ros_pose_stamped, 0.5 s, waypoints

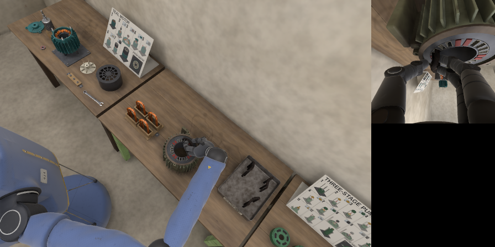R 873 -171 150, -11 69 -72, -99 -15 0, 20, tips 0 -22 176, 15 20 178, -15 20 178. Base. Camera 515 -570 1360, 28 38 -88, 88 -46 8
pose: {position: {x: 0.8732, y: -0.1715, z: 0.1500}, orientation: {x: -0.704, y: 0.603, z: 0.284, w: 0.244}}
gripper: {position: 0.0198}
thumb: {thumb_x: 0.0000, thumb_y: -0.0221, thumb_z: 0.1764}
index: {index_x: 0.0152, index_y: 0.0200, index_z: 0.1776}
middle: {middle_x: -0.0152, middle_y: 0.0205, middle_z: 0.1779}
base: {forward: 0.0000, left: 0.0000, turn_left: 0.000}

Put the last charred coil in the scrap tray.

pose: {position: {x: 0.8733, y: -0.1715, z: 0.1508}, orientation: {x: -0.704, y: 0.603, z: 0.284, w: 0.244}}
gripper: {position: 0.0056}
thumb: {thumb_x: 0.0000, thumb_y: -0.0136, thumb_z: 0.1764}
index: {index_x: 0.0152, index_y: 0.0135, index_z: 0.1777}
middle: {middle_x: -0.0152, middle_y: 0.0124, middle_z: 0.1781}
base: {forward: -0.0003, left: 0.0003, turn_left: 0.000}
